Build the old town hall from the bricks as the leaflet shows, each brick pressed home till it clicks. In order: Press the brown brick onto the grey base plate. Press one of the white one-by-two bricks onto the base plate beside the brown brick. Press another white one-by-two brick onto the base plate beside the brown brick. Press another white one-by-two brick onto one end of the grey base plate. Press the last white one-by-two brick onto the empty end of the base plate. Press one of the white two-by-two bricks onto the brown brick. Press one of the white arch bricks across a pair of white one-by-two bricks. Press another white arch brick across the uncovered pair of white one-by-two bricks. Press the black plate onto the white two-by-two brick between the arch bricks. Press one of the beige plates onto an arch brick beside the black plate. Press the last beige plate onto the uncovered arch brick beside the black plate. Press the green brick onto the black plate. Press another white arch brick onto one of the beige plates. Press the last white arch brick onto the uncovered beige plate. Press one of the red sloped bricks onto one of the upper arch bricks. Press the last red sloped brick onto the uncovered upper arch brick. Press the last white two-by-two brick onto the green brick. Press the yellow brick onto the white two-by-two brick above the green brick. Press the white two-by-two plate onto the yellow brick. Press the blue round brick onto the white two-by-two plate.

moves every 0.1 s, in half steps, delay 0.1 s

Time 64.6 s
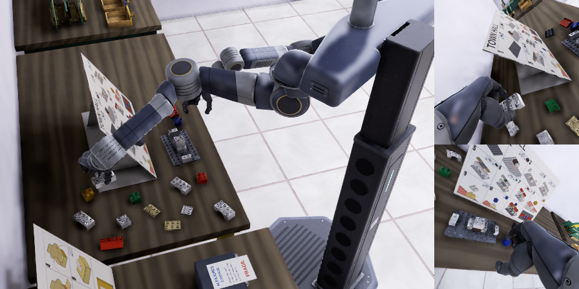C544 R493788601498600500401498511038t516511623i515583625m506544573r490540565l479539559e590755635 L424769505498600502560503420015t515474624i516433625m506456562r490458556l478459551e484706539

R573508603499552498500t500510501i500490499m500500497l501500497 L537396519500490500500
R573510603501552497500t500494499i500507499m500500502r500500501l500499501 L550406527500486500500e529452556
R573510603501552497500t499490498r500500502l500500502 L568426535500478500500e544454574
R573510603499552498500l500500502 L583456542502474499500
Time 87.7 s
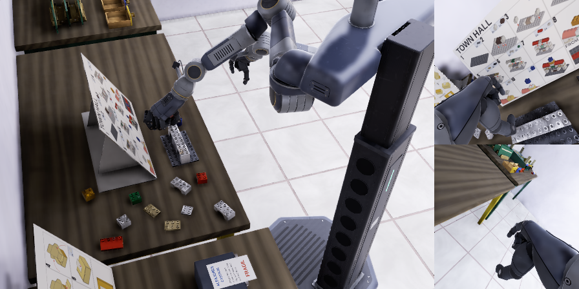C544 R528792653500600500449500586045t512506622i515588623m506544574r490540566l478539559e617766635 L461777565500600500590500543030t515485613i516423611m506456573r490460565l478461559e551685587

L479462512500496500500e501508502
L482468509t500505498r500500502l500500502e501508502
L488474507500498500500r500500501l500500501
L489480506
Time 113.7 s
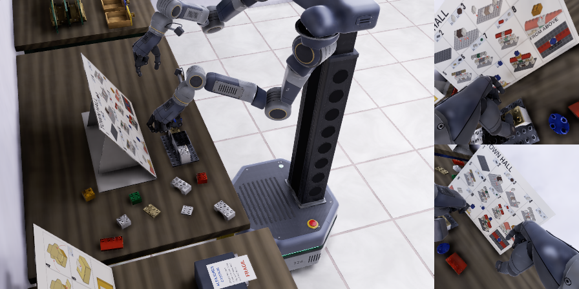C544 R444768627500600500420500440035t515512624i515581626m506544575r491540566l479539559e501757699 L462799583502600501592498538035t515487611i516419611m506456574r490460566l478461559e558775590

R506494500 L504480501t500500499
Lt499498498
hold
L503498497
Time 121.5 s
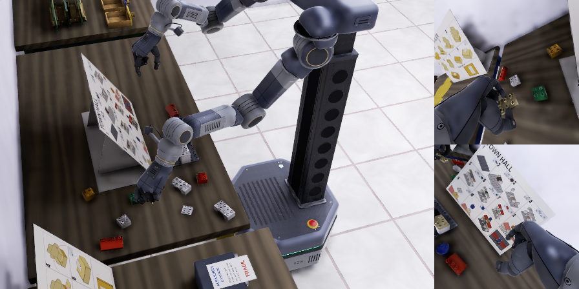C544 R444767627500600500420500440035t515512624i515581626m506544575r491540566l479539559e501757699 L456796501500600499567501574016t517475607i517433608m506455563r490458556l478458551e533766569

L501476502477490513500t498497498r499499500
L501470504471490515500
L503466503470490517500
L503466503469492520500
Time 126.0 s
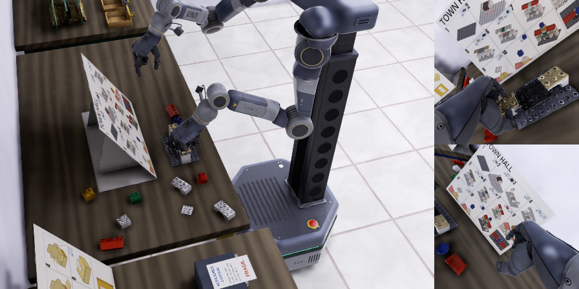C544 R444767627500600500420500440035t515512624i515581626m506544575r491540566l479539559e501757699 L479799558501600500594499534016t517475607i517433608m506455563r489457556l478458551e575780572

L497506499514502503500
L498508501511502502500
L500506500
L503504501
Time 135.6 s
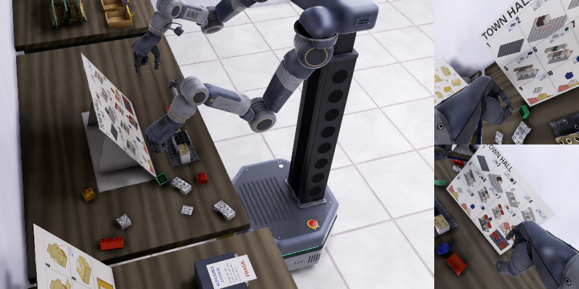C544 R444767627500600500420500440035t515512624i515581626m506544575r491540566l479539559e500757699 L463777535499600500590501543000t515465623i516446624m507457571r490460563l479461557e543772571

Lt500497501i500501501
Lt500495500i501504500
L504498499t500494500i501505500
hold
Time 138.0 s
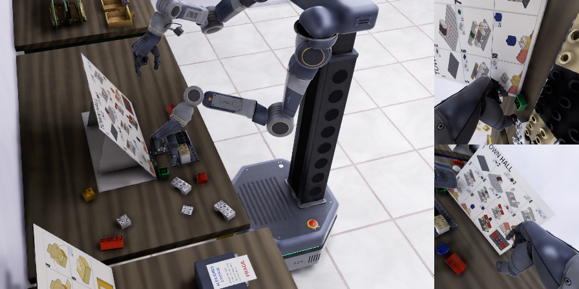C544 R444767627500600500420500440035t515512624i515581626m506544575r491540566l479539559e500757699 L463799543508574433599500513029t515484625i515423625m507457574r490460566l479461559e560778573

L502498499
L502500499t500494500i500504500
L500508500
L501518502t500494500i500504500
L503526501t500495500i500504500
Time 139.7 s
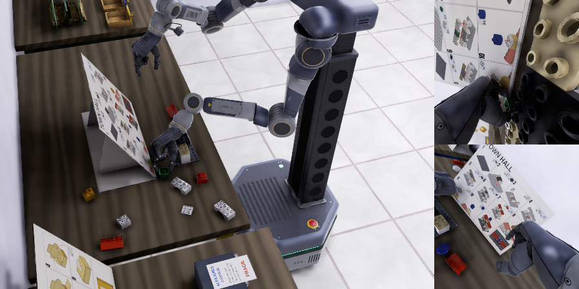C544 R444767627500600500420500440035t515512624i515581626m506544575r491540566l479539559e500757699 L463807543508574433599500512014t515473624i515430625m507457569r490460561l479461555e561779573

L502494499504500501500m500500497r500499497l500499498
L503488497507500502500
L503478497513500502500
L502472495520498503500m500499498r499499499l500499499
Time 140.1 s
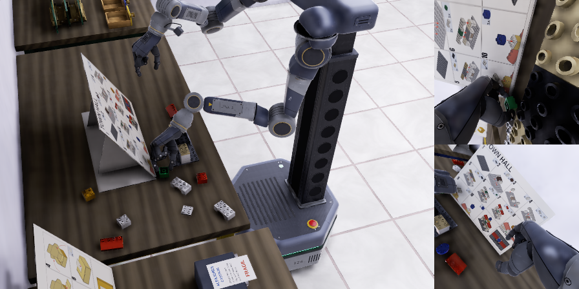C544 R444767627500600500420500440035t515512624i515581626m506544575r491540566l479539559e500757699 L463805543508578438599500512014t515473624i516430625m507457566r490459558l479460553e561779573

L500468489525496506500
L498470484530494506500
L498474477533492509500
L497478474536490511500
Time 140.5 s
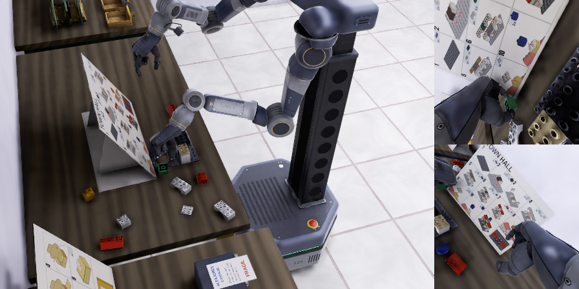C544 R444767627500600500420500440035t515512624i515581626m506544575r491540566l479539559e500757699 L462799541506590457599502517015t515473624i516430625m507456564r490458558l479459552e559778572

L497482474534490513500
L497486474534488513500
L498488471534488513500
L496490472533490514500
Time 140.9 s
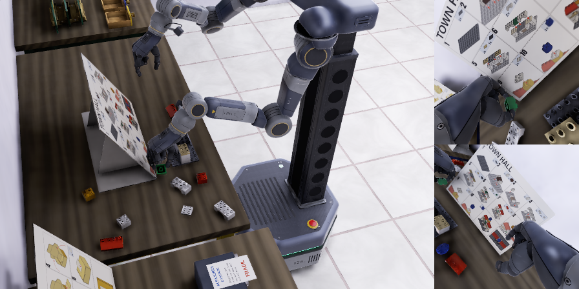C544 R444767627500600500420500440035t515512624i515581626m506544575r491540566l479539559e501757699 L461797536499598482596506526015t515473624i516430625m507456564r490458558l479459552e555777571

L496492472533490514500
L494494470534490513500
L494498470534492513500
L492504473534492513500
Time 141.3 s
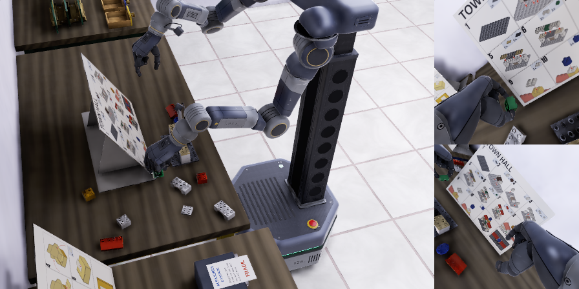C544 R444767627500600500420500440035t515512624i515581626m506544575r491540566l479539559e501757699 L459796531489599508594507535015t515473624i516430625m507456564r490458558l479459552e552776568

L491506474534492513500
L490508472534492511500
L490510472534492511500
L489512474534490513500
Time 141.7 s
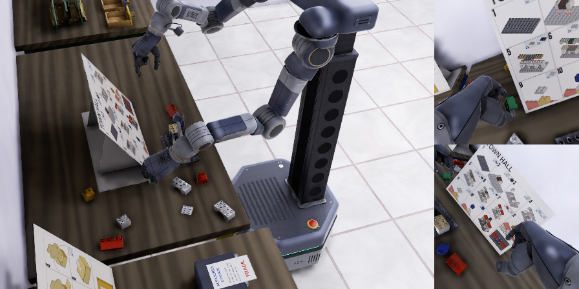C544 R444767627500600500420500440035t515512624i515581626m506544575r491540566l479539559e501757699 L456797525480592532591505542015t515473624i516430625m507456564r490458558l479459552e548774565

L489514474534490513500
L491514474534492513500
L491514474534492513500
L489516476533490514500
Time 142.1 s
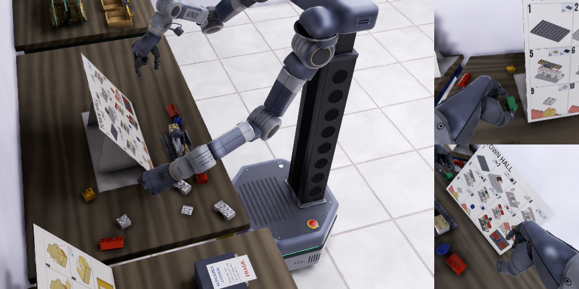C544 R444767627500600500420500440035t515512624i515581626m506544575r491540566l479539559e501757699 L453800521468578554587502549015t515473624i516430625m507456564r490458558l479459552e544772561

L491518480531492514500t502494499r500499499
L496522484528494513500
L498522490522496513500
L501522497517498511500
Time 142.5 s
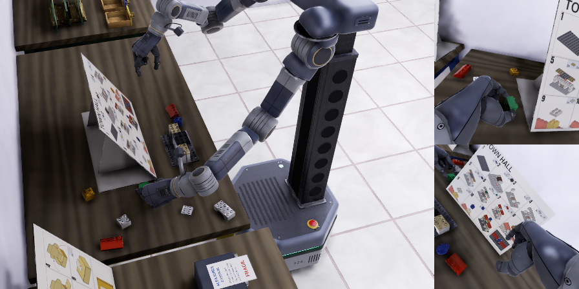C544 R444767627500600500420500440035t515512624i515581626m506544575r491540566l479539559e501757699 L451804517458561567585500553015t516473625i516430625m507456564r490458557l479459552e541770557

L502516499511500507500
L504508499506500504500
L506504494500500500500
L507502491497500497500
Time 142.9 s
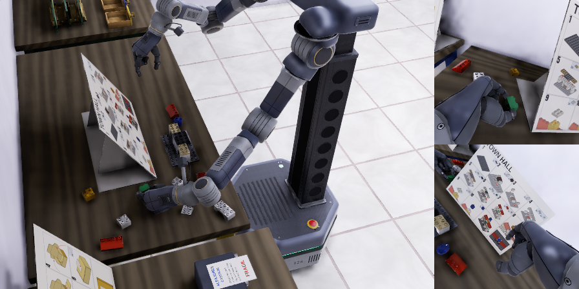C544 R444767627500600500420500440035t515512624i515581626m506544575r491540566l479539559e501757699 L451807517456556570585500553015t517473625i516431625m507456564r490458557l479459552e541769556

L507502491494500496500t499493498
L507504491492500496500
L507504491492500495500
L508506493492500495500
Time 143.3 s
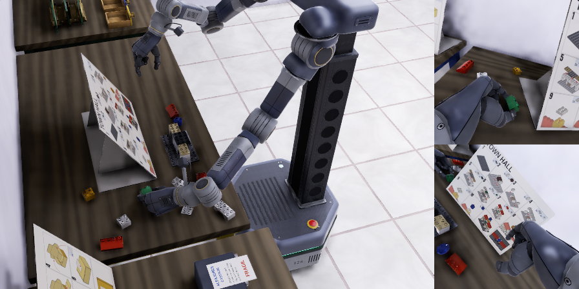C544 R444767627500600500420500440035t515512624i515581626m506544575r491540566l479539559e501757699 L452807514458561567585500553015t516473624i516431625m507456564r490458557l479459552e541769555

L508506493492500495500
L506506494492500495500
L504506494492500496500
L505506496492500496500
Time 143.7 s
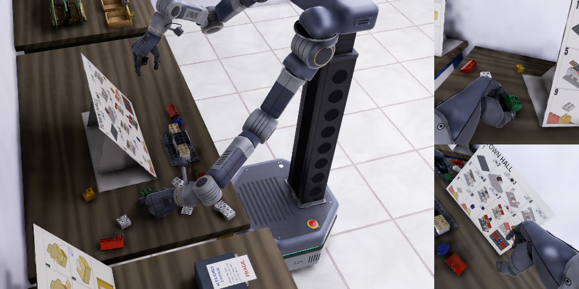C544 R444767627500600500420500440035t515512624i515581626m506544575r491540566l479539559e501757699 L453809513460566563585500553015t516473624i516431625m507456564r490458557l479459552e542770555

hold
hold
Lt500494499
Lt500497500i500503500
Lt500501500i500499500
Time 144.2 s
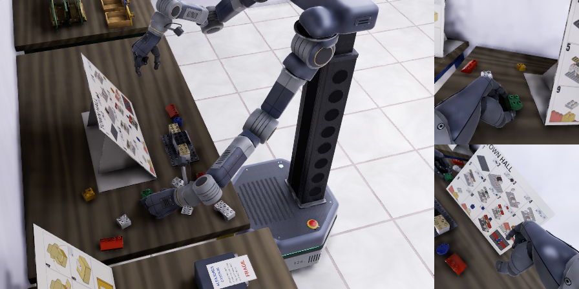C544 R444767627500600500420500440035t515512624i515581626m506544575r491540566l479539559e501757699 L454810512461568562585500553015t516473624i516431625m507456564r490458557l479459552e542770555

Lt500502500i500498500
Lt500503500i500497500
Lt500504500i500496500
L502498499t500510500i500491500m500501503r500501502l500501502
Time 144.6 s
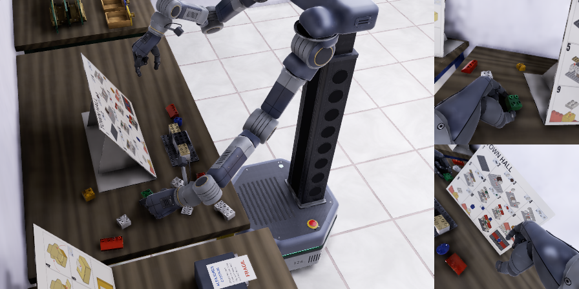C544 R444767627500600500420500440035t515512624i515581626m506544575r491540566l479539559e501757699 L454810512461568562585500553019t516476624i516428626m507456564r490458557l479459552e542770555

Lt500511500m500500506r500503503
Lm500500506r500502507l500502505
Lt499504500m500500506
Ll500500503
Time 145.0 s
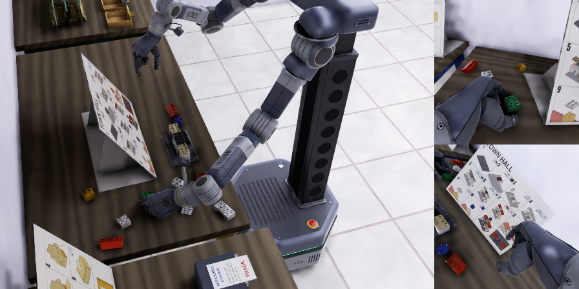C544 R444767627500600500420500440035t515512624i515581626m506544575r491540566l479539559e501757699 L454810512461568562585500553034t516486625i516420626m507456570r490460562l478461556e542770555

Lm499500503r500500502l501500502
Lr500500502
L501496502497500499500l500500502e494498506
L501490502494500500500m500500501l500500501
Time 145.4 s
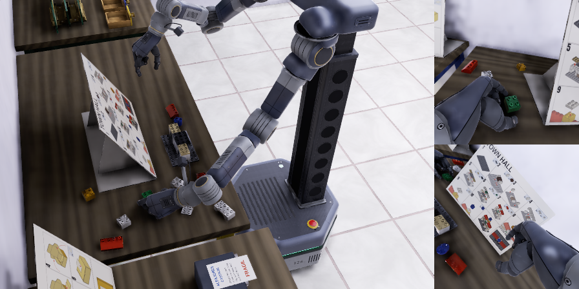C544 R444767627500600500420500440035t515512624i515581626m506544575r491540566l479539559e501757699 L454810512461569562585500553034t515487625i516420626m506456574r490460566l479461559e541770556

L501484504489500498500i499499500l500500501
L499482504482500492500
L498482505476502487500
L496482508470502483500
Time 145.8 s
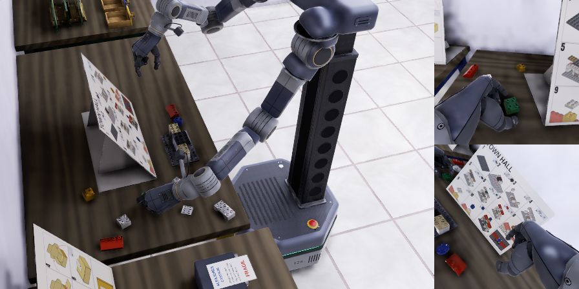C544 R444767627500600500420500440035t515512624i515581626m506544575r491540566l479539559e500757699 L453807513466578552585502552035t515487625i515419626m506456574r490460566l478461559e542771558

L496482508467502480500
L495482510467504480500
L495484508469504479500
L495486508469502479500
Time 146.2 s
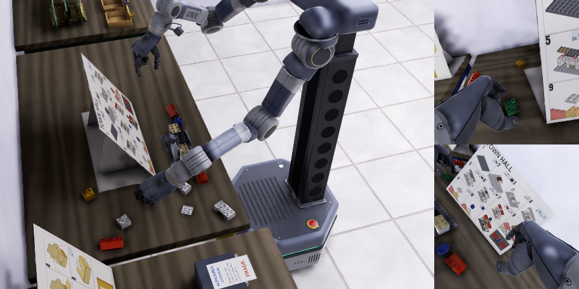C544 R444767627500600500420500440035t515512624i515581626m506544575r491540566l479539559e500757699 L453804514480593532587501550035t515487625i515419626m506456574r490460566l478461559e542771561

L495486508468502482500
L495486510468504482500
L495486510470504483500
L496488508476502485500
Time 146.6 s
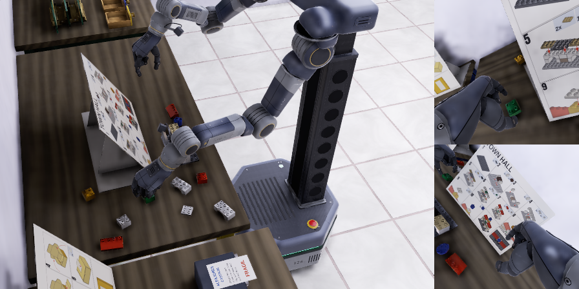C544 R444767627500600500420500440035t515512624i515581626m506544575r491540566l479539559e500757699 L452801515494599509588501548035t515487625i515419626m506456574r490460566l478461559e541771563

L499494504483502489500
L501496502489502493500
hold
hold
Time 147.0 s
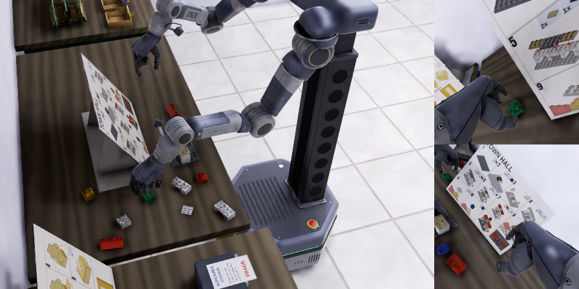C544 R444767627500600500420500440035t515512624i515581626m506544575r491540566l479539559e500757699 L452800515500600500588500547035t515487625i515419626m506456574r490460566l478461559e540770563

L502498499500496500500
L504500499500492500500
L504500501500490500500
L504500501500490500500
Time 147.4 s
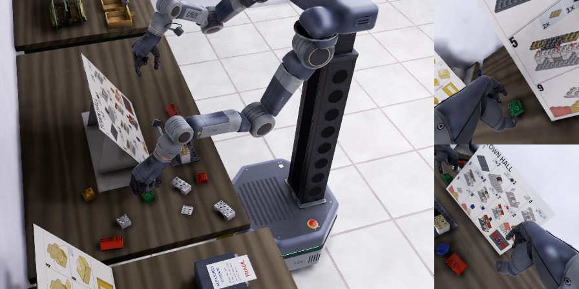C544 R444767627500600500420500440035t515512624i515581626m506544575r491540566l479539559e500757699 L452800515500600500586500551035t515487625i515419626m506456574r490460566l478461559e540770564

L503498501500494500500
hold
L502498499
hold
L502500499t500496500i500504500
L502510499t500495500i500505500
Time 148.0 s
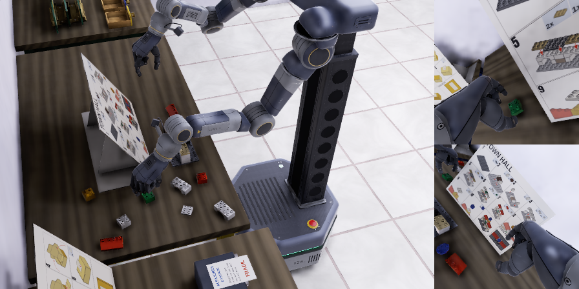C544 R444767627500600500420500440035t515512624i515581626m506544575r491540566l479539559e500757699 L452800515500600500585500553035t515487625i515419626m506456574r490460566l478461559e540770564

L503522501
L503530501t500496500i500506500
L502530499t500496500i500506500
L502522499t500496500i500506500
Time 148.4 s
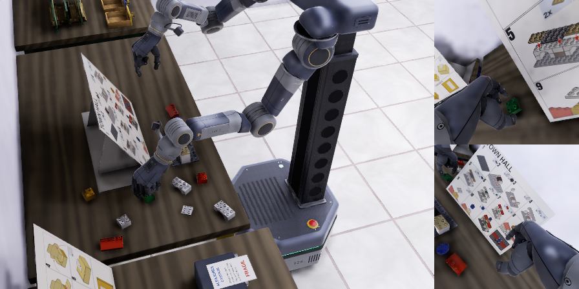C544 R444767627500600500420500440035t515512624i515581626m506544575r491540566l479539559e500757699 L452805515500600500585500553026t515482625i515425626m506456574r490460566l478461559e541771564

L502510499t500496500i500506500
Lt500495500i500506500
L503500501t500495500i500506500
Lt500495500i500506500
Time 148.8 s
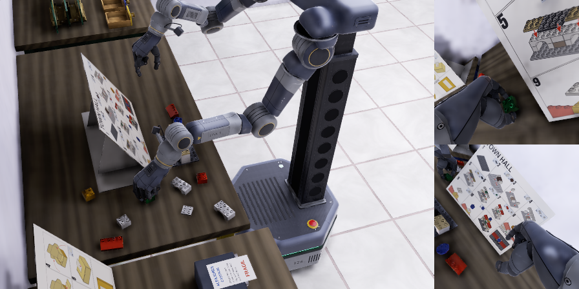C544 R444767627500600500420500440035t515512624i515581626m506544575r491540566l479539559e500757699 L452808515500600500585500553018t515477625i515432626m506456574r490460566l478461559e542771564

Lt500497499i500505499
Lt501490498i502512497m500500498r500500498l501500498
Lt501483495i503518494m500500497r500500497
Lt502480495i503519494m500500497l501500497
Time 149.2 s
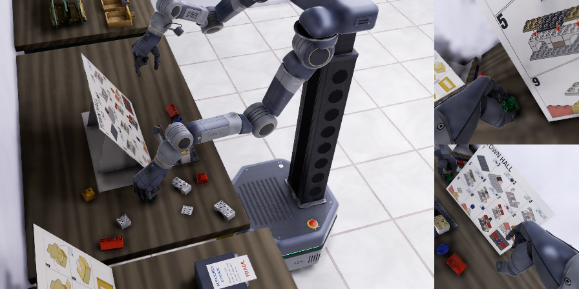C544 R444767627500600500420500440035t515512624i515581626m506544575r491540566l479539559e500757699 L452808515500600500585500553016t515476625i515434626m506456573r490460565l479461559e542771564

Lt502479495i503519494m500500497r500500497
L502496499m500500497r500500497l501500498
L502486499m500500497l500500498
L503472501t502480494m500500497r500500497l500500498
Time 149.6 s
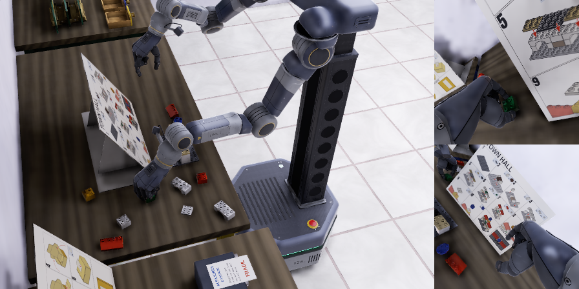C544 R444767627500600500420500440035t515512624i515581626m506544575r491540566l479539559e500757699 L452808515500600500585500553015t515475625i516434626m506456570r490460562l479461556e542771564

L510452511
L521438524500502500500m500500497r500499497l500499498
L545440550500504500500
L565452574500508500500m500500497r500499498l500499498
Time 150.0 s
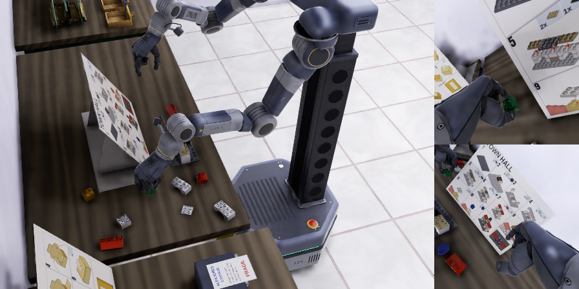C544 R444767627500600500420500440035t515512624i515581626m506544575r491540566l479539559e500757699 L455797519499600500585501553015t515475624i516434626m506456566r490460559l479460553e544773566

L577470591500510500500
L578482597501510497500
L570490605501510497500m500499498r500499499l500499499
L554492610502512499500
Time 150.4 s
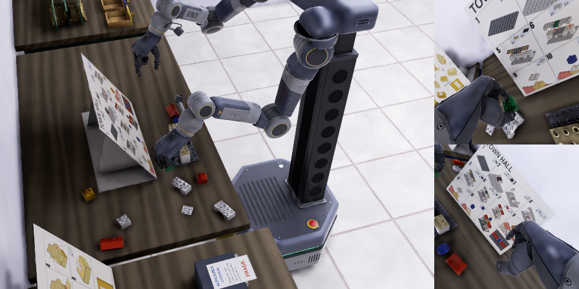C544 R444767627500600500420500440035t515512624i515581626m506544575r491540566l479539559e500757699 L471790538500600499588501547015t515475624i516434626m506456564r490459557l478459552e561779571

L531490616502514499500
L506490617501514497500t503481495r499499499
L490498603501512497500
L485508582500510500500
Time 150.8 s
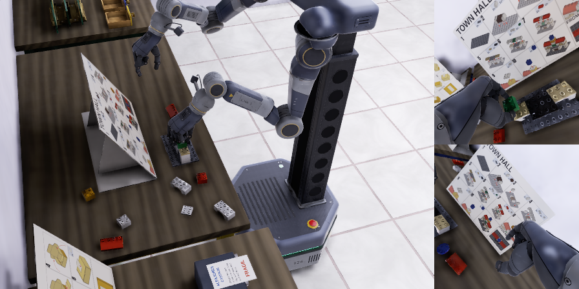C544 R444767627500600500420500440035t515512624i515581626m506544575r491540566l479539559e500757699 L476789563500600500593500538015t516475624i516434626m506455562r490458556l478459551e565779573

L492518548500506500500
L498520518
L501512502
L502504499
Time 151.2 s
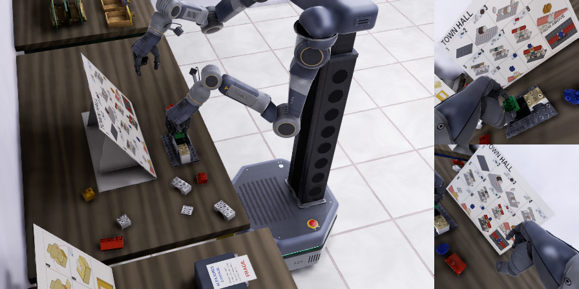C544 R444767627500600500420500440035t515512624i515581626m506544575r491540566l479539559e500757699 L474792572500600499594500535015t516475624i516434626m506455562r490458556l478458551e566780573

hold
hold
L502500499498504501500
L503502501
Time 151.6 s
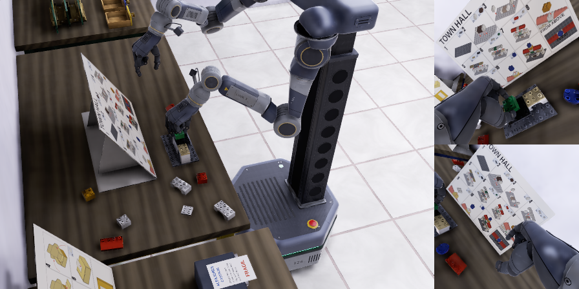C544 R444767627500600500420500440035t515512624i515581626m506544575r491540566l479539559e500757699 L474793572500600499594500533015t516475624i516434626m506455562r490458556l478458551e566780573

L503504501498504501500
L502506499
L502506499500500500500
L502506499
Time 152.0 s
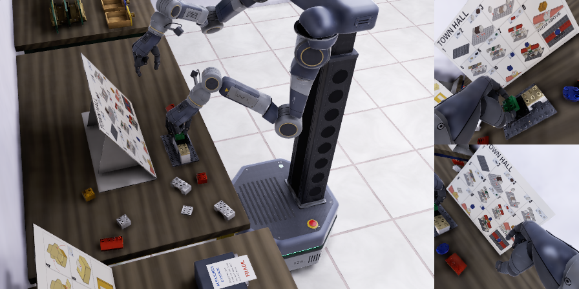C544 R444767627500600500420500440035t515512624i515581626m506544575r491540566l479539559e500757699 L474794572500600498595501532015t516475624i516434626m506455562r490458556l478458551e567780573

L502504499
hold
hold
L502504499t502477493i502523492r500499500
L502508499
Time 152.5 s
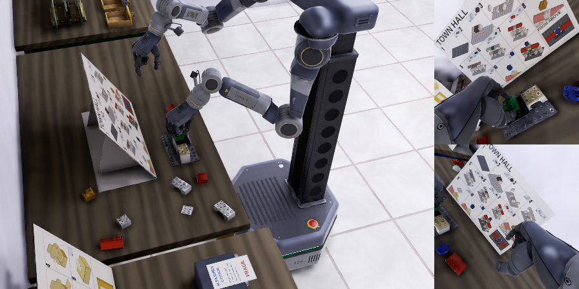C544 R444767627500600500420500440035t515512624i515581626m506544575r491540566l479539559e500757699 L474794572500600498595501532015t516475624i516434626m506455562r490458556l478458551e567780573

L502512499t502476493
L504516499i504523492
L504518499
L504520499
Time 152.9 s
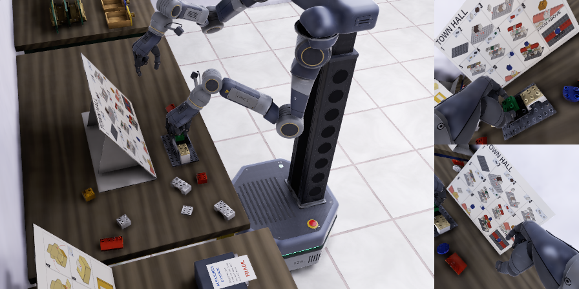C544 R444767627500600500420500440035t515512624i515581626m506544575r491540566l479539559e500757699 L473795572499600498595501532015t515475624i515434625m506455562r490457556l478458551e568780572

hold
hold
L504512499t502488497i502512497
L504508499t500501500i500501500
L504504499t500502500i500499500
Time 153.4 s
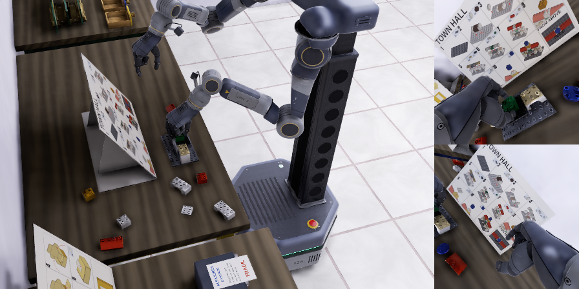C544 R444768627500600500420500440035t515512624i515581626m506544575r491540566l479539559e500757699 L473796572499600498595501532016t515476624i515434626m506455562r490457556l478458551e568780573

L504500499t500502500i500497500
L504496499t500503500i500496500
R504498499 L504492499t500507500i500491500m500501503r500501502l500501501
R505500492 L503484501t500511500i500487500m500501507r500502504l500501504
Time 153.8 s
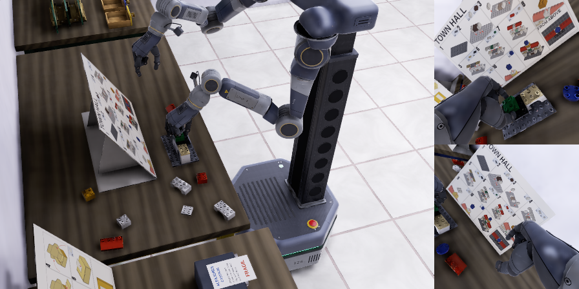C544 R444767627500600500420500440035t515512624i515581626m506544575r491540566l479539559e500757699 L474795572500600498595500532023t515480624i515429626m506455563r490457557l478459551e568780573

R510504480500498500500 L504476499t500508500i500490500m500502507r500501503l500501503
R516510460500496500500 L515466482m500501507r500501507l501501505
R521514441500496500500 L528462460500498500500m500500505r500501505
R528518420501494502500 L548472434500496500500m500499504r500501505l500500503
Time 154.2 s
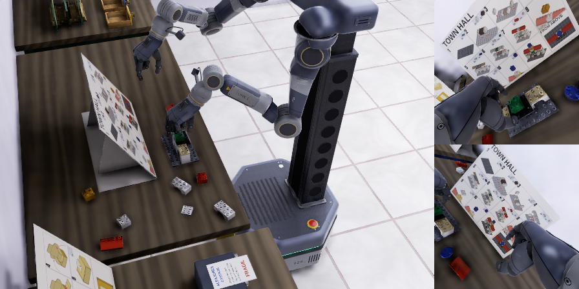C544 R447770619500600500421500438035t515512624i515581626m506544575r491540566l479539559e499758695 L477788568500600498595501533034t515487624i515419626m506457572r490459563l478460557e567780572

R533524403499494503500 L564484413500494500500r500500502l500500502
R538528393498492501500e478496444 L574494403502494499500r500500502
R542528385498492501500e473490437 L577500400502494499500r500500501
R540528386499492503500 L574502399500494500500l501500501
